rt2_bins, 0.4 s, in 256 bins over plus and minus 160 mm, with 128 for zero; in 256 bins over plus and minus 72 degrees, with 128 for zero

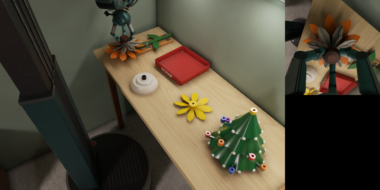R 244 390 119, 0 0 -100, 95 31 0, 45, tips 0 -32 152, 25 14 152, -28 16 152. Base. Camera 138 -679 805, 11 67 -73, 97 -23 -6

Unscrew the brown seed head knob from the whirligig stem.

0 128 128 127 129 128 77 170 128 126 128 129 129 128 126 129 128 128 128 128
